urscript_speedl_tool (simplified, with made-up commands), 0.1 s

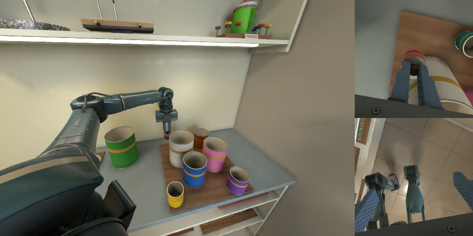R 374 208 23, 0 100 0, 76 0 -65, 110. L -57 362 552, 0 100 -1, 98 0 21, 12. Base. Head 41 27. Camera 510, 0 45 89, 100 0 0

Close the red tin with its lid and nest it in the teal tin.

right: speedl(in_tool([0.000, 0.000, 0.000, 0.00, 0.00, 0.00]), a=5)
right: rq_move(0)
left: speedl(in_tool([0.066, 0.223, 0.006, -0.02, 0.01, -0.32]), a=5)
left: rq_move(255)
set_base([0.000, 0.000, 0.00])
set_head([0.00, 0.00])
